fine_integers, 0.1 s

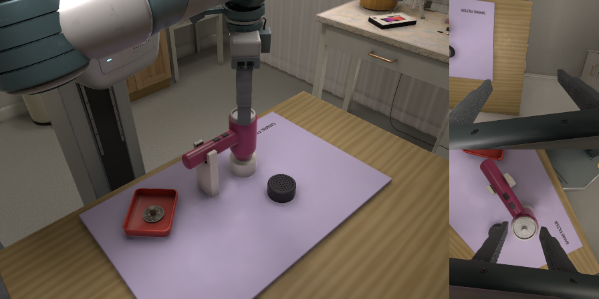R 513 -59 172, 0 0 -100, -57 82 0, 62. L 693 276 348, 0 0 -100, 0 100 0, 128. Camera 842 -577 568, -46 63 -63, 82 57 -3
51336,-5914,17175,9444,-29919,-2,6161,69259,27630,34767,-4,-31389,5,12800

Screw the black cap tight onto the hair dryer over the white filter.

51243,-5916,17262,9445,-29922,0,6162,69224,27657,34785,-2,-31405,1,12800
